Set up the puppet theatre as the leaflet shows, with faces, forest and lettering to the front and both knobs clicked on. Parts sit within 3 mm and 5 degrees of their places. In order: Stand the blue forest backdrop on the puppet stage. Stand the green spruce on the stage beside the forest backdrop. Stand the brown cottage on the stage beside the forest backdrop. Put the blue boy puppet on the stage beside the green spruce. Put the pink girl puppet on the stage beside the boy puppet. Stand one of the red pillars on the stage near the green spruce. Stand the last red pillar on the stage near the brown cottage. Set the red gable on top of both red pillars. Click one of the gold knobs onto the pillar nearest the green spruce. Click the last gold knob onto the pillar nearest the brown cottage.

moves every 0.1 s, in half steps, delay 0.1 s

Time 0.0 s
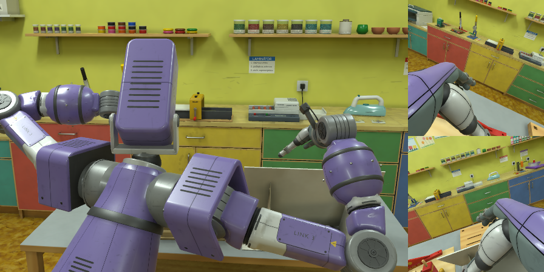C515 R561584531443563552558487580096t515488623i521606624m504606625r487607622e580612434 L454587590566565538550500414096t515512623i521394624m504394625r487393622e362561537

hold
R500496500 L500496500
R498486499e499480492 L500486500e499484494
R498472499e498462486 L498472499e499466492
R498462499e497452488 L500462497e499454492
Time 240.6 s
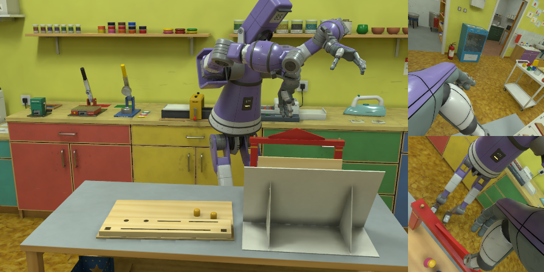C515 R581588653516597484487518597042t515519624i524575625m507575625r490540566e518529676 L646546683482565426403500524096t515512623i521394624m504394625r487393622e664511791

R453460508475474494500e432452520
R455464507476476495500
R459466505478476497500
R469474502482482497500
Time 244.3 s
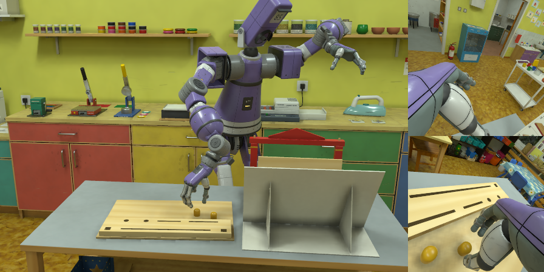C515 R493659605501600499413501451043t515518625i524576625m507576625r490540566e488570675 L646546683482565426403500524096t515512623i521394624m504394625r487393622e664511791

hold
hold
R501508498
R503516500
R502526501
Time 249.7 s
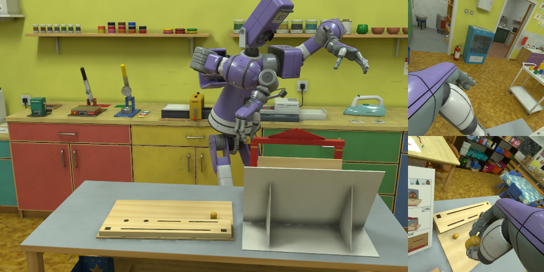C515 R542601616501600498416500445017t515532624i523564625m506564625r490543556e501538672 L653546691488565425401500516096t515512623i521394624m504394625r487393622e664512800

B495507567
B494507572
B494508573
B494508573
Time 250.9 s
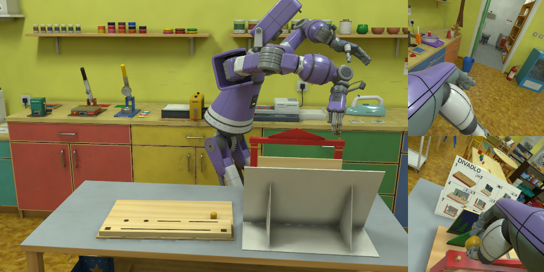C515 R629601644501600499456500410016t515532624i523564625m506564625r490543556e566538671 L686546766527565429407500464096t515512623i521394624m504394625r487393622e640512865

hold
R500500500
hold
hold
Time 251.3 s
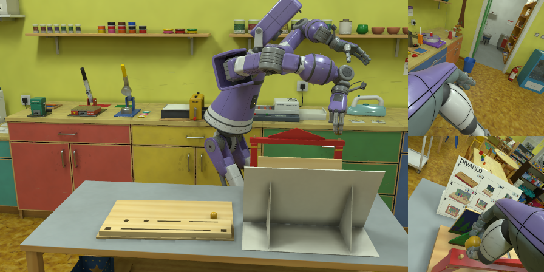C515 R630601644502600499456500410016t515532624i523564625m506564625r490543556e566538671 L686546766528565430407500463096t515512623i521394624m504394625r487393622e639512865

R503494507
R508488513
R511490515
R510500514
R506514509
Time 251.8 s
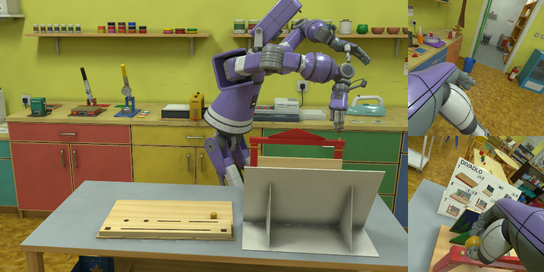C515 R631599647502600499457500410016t515532624i523564625m506564625r490543556e567537672 L686546767528565430407500463096t515512623i521394624m504394625r487393622e639511865

R502524504
R500522500
R500514500
R500508500
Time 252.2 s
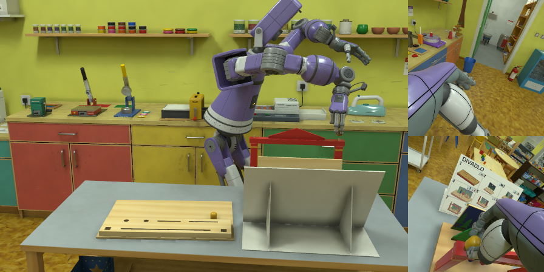C515 R632603648502600499456500410016t515532624i523564625m506564625r490543556e569539672 L686546766528565430407500463096t515512623i521394624m504394625r487393622e639512865

hold
R500500500
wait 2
R500502500
R502504501
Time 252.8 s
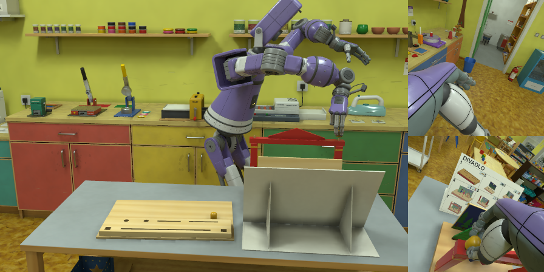C515 R632604648502600499457500410016t515532624i523564625m506564625r490543556e569539672 L686546766528565430407500463096t515512623i521394624m504394625r487393622e639512865

R502506501t499512497
R500506500
R500508500
R500510500t501513496i500494498
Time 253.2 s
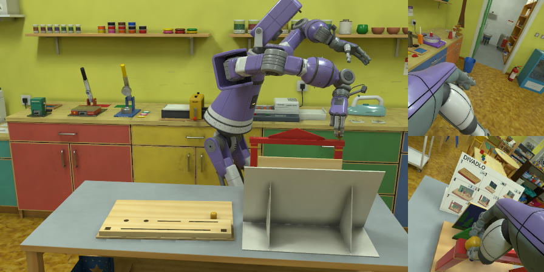C515 R632605648502600499457500410017t514531625i523563625m506564625r490543556e569540672 L686546766528565430407500463096t515512623i521394624m504394625r487393622e639512865

R501508498
hold
R500502500
hold
hold
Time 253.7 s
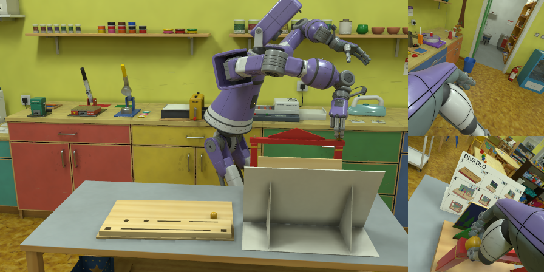C515 R632607648502600499456500410016t513531624i524562625m506563625r490543556e569541672 L686546766528565430407500463096t515512623i521394624m504394625r487393622e639512865

hold
R500502500t504523492i498490497m500487495
R500504500t506536484i497484494m500481491r500500501
R500508500t506538482i497483493m499480490
R500512500t506539481i497482493m499480490r499500500
R500516500r500500499
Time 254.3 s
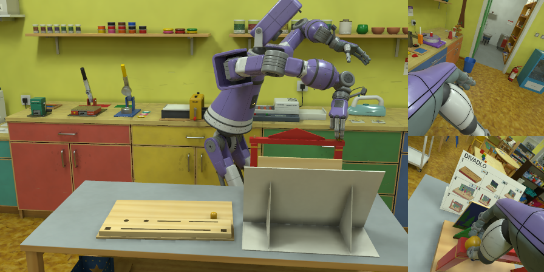C515 R632608648502600499456500410015t514532624i524562625m506563625r490543557e570541672 L686546766528565430407500463096t515512623i521394624m504394625r487393622e639511865

R500524500t506537482
R500530500
R500534500t506539480i495483493m497480491
R501538498
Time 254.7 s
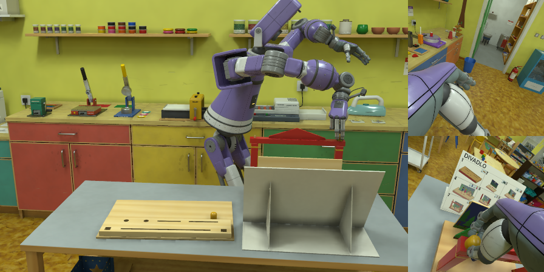C515 R632608648502600498456499410014t514533624i526561625m508563625r490543556e570542672 L686546767528565429407500463096t515512623i521394624m504394625r487393622e639511865

R501534498
hold
R497526500
hold
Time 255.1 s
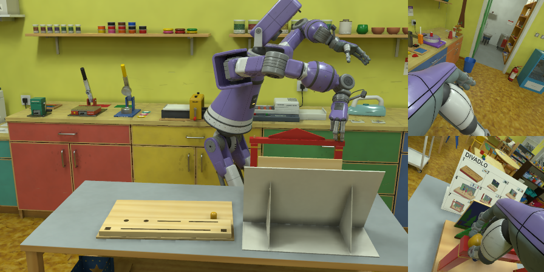C515 R633610648502600498457499410013t513533624i524561624m503561623r490543556e570543672 L686546767528565430407500463096t515512623i521394624m504394625r487393622e639511865

hold
R497522500t506532485i498487495m503486495
R497516500t505528489i498489497m503488497
R498506499t504524491i498491498m502490498
R500498500t503521492i498492498m501491498
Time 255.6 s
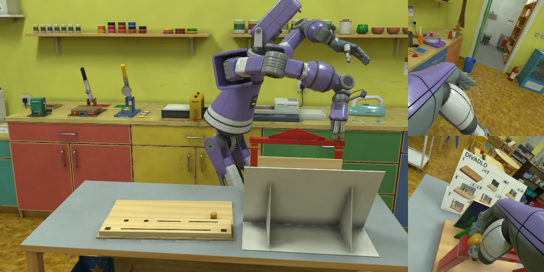C515 R632610648502600498457499410013t514533624i525562624m505562623r490543556e570543672 L686546767528565430407500463096t515512623i521394624m504394625r487393622e639512865

R500494500t502519493i498492497
R500490500t502518494i498492497m501492497
R500490500t501514496i498494498m501493498
hold
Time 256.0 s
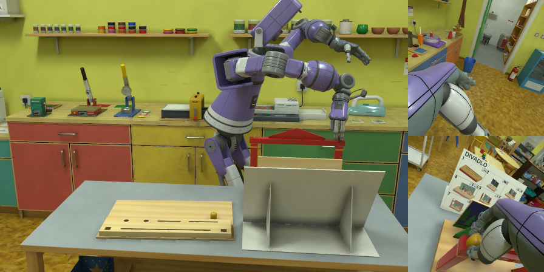C515 R632609648501600499456500410015t515533624i524563625m505562624r490543556e570542672 L686546766528565430407500463096t515512623i521394624m504394625r487393622e639512865

hold
hold
hold
R500502500
R500504500
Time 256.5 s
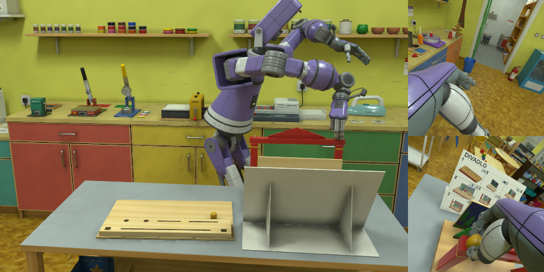C515 R632608648502600499456500410016t515532625i524563625m506562625r490543556e570542672 L686546766528565430407500463096t515512623i521394624m504394625r487393622e639512865

R499506502
R499506502t500512497i499496499m500495498
R499504502t500504499i500499500m500498500
R500502500t500499500i500501500m500501500
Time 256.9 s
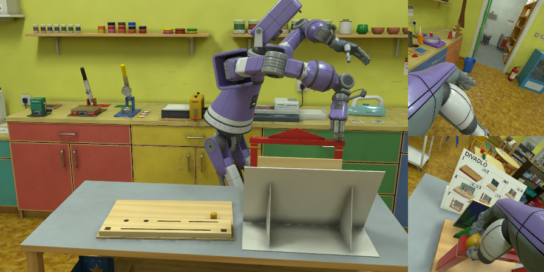C515 R632609648502600499457500410016t515532625i524563625m506562625r490543556e570542672 L686546766528565430407500463096t515512623i521394624m504394625r487393622e639512865

Rt500499500i500501500
Rt500499500i500502500m500503500
Rt500498500i500503500
Rt500493500i500506500m500507501r500499502
Rt500492499i500507500m500511501r500499505
Rt500494499i500504500m500512501r500499505
R500502500m500510501r500499506
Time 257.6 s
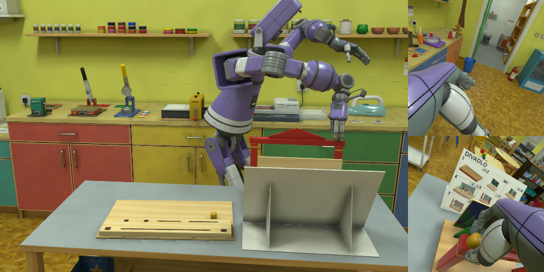C515 R632609648502600499457500410029t515524625i524570625m506568624r490542558e570542672 L686546767528565430407500463096t515512623i521394624m504394625r487393622e639511865

Rm500507501r500499505
R500496500i499499500r500499504
R500488500r500499503
R498474499m500498500
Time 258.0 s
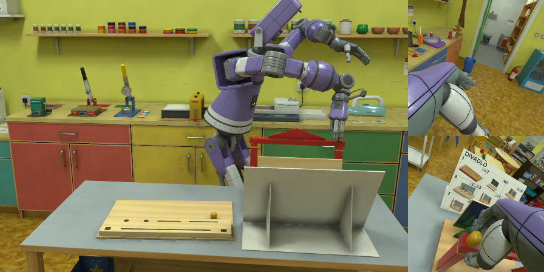C515 R632609648502600499457500410037t515522624i524571625m506577625r490541564e570542672 L686546767528565430407500463096t515512623i521394624m504394625r487393622e639512865

R496464499498500499500t500497500i500504500m500498500r500500501
R490462497492500494500
R483468496487500488500
R474478491482500484500
